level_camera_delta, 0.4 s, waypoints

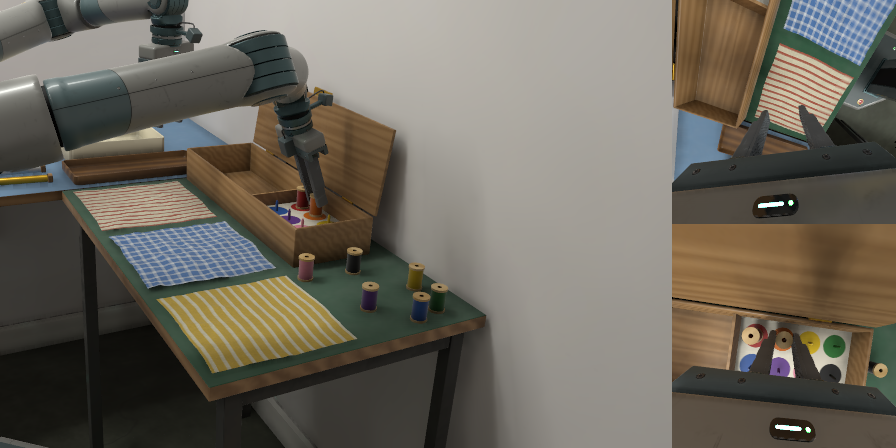R 2 546 1516, 29 94 18, 53 0 -85, 29. L -340 428 1623, 0 100 0, -48 0 -88, 54. Base. Camera 1382, 3 37 93, 100 -8 0

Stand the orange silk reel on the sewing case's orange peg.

R500503500500500500497 L500500500 B500500500
